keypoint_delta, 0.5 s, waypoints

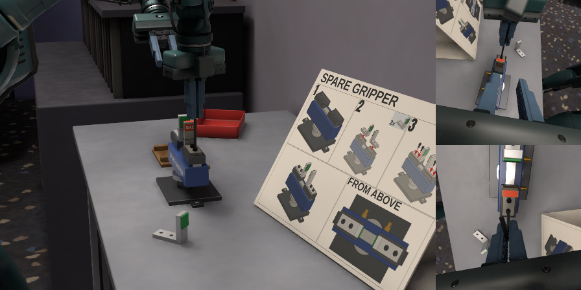R -44 349 1255, 0 100 0, 84 0 54, 5. L -106 276 1406, 23 58 -78, -96 0 -27, 26. Base. Camera 541, 0 31 95, 100 0 0

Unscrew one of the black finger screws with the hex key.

R500505500504500502496500498 L500500500 B500500500
